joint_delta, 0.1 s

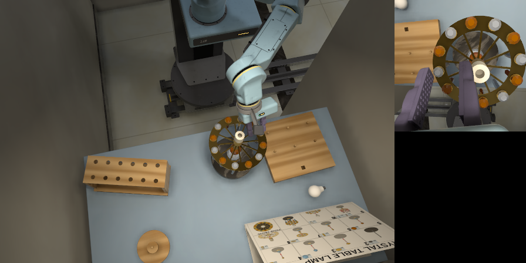R joints -34 60 -84 81 59 86 96, 721 -21 1106, 49 8 -87, 17 -99 1, 31. Torso joints 546. Base. Camera 996 -229 1947, -35 6 -94, 21 98 -2

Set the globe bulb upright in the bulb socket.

R499500499500500500501500 B500551500
